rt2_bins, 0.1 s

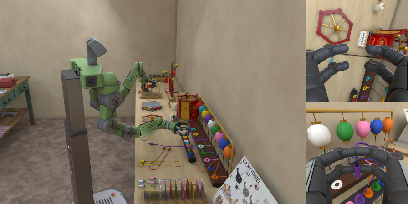R 613 -275 176, 55 -83 3, -83 -56 -3, 0, tips 18 -6 130, 18 4 130, -18 11 128, -18 -11 128. L 597 357 298, 49 16 -86, 87 -11 48, 28, tips 18 22 131, 18 -22 131, -18 -22 131, -18 22 131. Base. Camera -333 -1738 1019, 39 85 -34, 91 -42 0

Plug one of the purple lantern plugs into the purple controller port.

0 130 125 115 128 128 128 255 128 128 128 128 128 128 128 128 128 128 128 128 128 128 128 128 128 128 197 128 128 128 128 128 128 128 128 128 128 128 128 128 128 128
